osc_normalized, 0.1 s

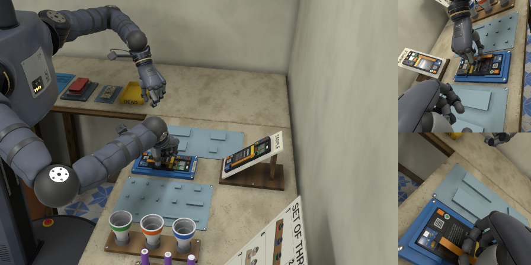R 484 -14 828, 1 0 -100, 6 100 0, 0, tips 18 36 106, 19 55 108, 6 45 65, -10 42 58, -21 41 52. L 404 188 921, 0 0 -100, -67 75 -1, 12, tips 17 -28 106, 17 -66 108, 6 -43 74, -10 -40 66, -21 -39 60. Base. Camera 714 -1049 1644, -9 83 -55, 99 13 3

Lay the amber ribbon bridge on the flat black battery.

[0.006, -0.002, -0.021, 0.009, -0.009, 0.027, 1.00, 0.000, 0.000, 0.000, 0.000, 0.000, 0.000, 0.000, 0.000, 0.000, 0.000, 0.000, 0.000, 0.000, 0.000, 0.000, 0.000, 0.000, 0.000, 0.000, 0.000, 0.000, 0.74, 0.000, 0.000, 0.000, 0.000, 0.000, 0.000, 0.000, 0.000, 0.000, 0.000, 0.000, 0.000, 0.000, 0.000, 0.000, 0.000, 0.000, 0.000]
